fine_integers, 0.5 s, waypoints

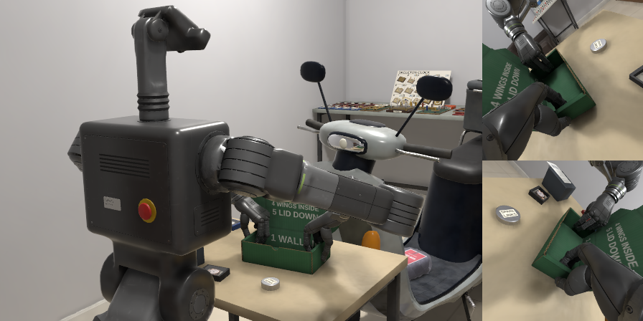R 465 -132 810, 4 0 -100, -7 100 0, 7, tips 15 34 124, 22 57 123, 6 55 123, -10 43 54, -22 42 51. L 449 70 814, 0 0 -100, -10 99 0, 5, tips 16 -33 124, 24 -52 125, 8 -52 125, -10 -43 56, -22 -42 51. Base. Camera -787 -795 1407, 79 58 -22, 58 -81 -4
46533,-13237,81014,-1152,31023,16,709,1469,3379,12426,2248,5682,12304,633,5494,12343,-1018,4342,5402,-2210,4226,5073,44900,6984,81428,-1612,31332,-25,462,1553,-3262,12410,2404,-5221,12474,789,-5226,12461,-972,-4257,5615,-2218,-4155,5117,0,0,0

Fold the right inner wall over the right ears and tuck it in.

46602,-13306,80707,-1049,31362,76,1282,1467,3080,12352,2248,5932,12304,634,5786,12336,-1074,4311,5561,-2155,4220,5097,45051,6996,81457,-1617,31375,54,1976,1565,-2593,12424,2468,-6309,12483,737,-6369,12475,-972,-4157,5865,-2218,-4105,5317,7,-12,-3
